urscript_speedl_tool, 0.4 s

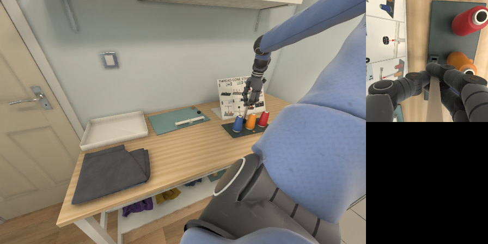R 424 382 801, -2 100 8, 29 8 -95, 0, tips 0 -5 175, 15 7 177, -15 4 178. Base. Head -52 33. Camera 1324, 0 55 83, 100 0 0

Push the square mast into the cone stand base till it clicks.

speedl(in_tool([0.001, 0.000, 0.010, 0.00, 0.00, 0.00]), a=5)
rq_move(255)
set_thumb([0.000, 0.000, 0.000])
set_index([0.000, 0.000, 0.000])
set_middle([0.000, 0.000, 0.000])
set_base([0.000, 0.000, 0.000])
set_head([0.00, 0.00])
